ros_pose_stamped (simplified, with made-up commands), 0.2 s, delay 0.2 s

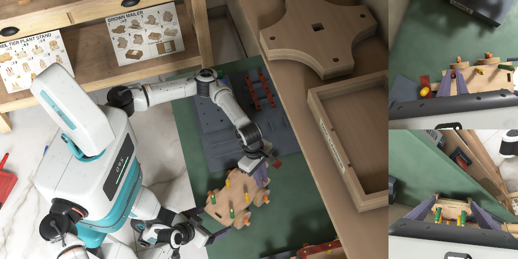R 420 22 61, 31 65 -70, -91 42 0, 110. L 550 188 98, 16 -8 -98, -43 -90 1, 15. Base. Camera 735 -601 1587, -27 52 -81, 95 30 -12
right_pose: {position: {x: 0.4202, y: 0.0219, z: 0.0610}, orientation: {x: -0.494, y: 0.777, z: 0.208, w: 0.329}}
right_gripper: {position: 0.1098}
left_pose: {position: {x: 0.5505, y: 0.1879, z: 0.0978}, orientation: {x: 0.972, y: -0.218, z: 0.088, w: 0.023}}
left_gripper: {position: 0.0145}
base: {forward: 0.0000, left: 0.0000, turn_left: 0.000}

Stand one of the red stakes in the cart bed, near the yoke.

right_pose: {position: {x: 0.4203, y: 0.0214, z: 0.0610}, orientation: {x: -0.494, y: 0.777, z: 0.208, w: 0.330}}
right_gripper: {position: 0.0997}
left_pose: {position: {x: 0.5505, y: 0.1880, z: 0.1030}, orientation: {x: 0.972, y: -0.217, z: 0.087, w: 0.023}}
left_gripper: {position: 0.0255}
base: {forward: -0.0001, left: 0.0001, turn_left: 0.000}
